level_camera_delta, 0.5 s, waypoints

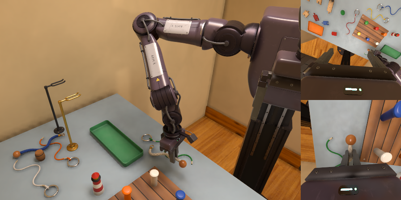R 93 683 595, 9 99 -7, -60 0 -80, 11. L 256 257 311, 0 100 0, -89 0 45, 110. Base. Camera 1537, 0 56 83, 100 0 0

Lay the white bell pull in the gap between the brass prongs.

R427353579460500447489 L500500499500500500500 B500500500
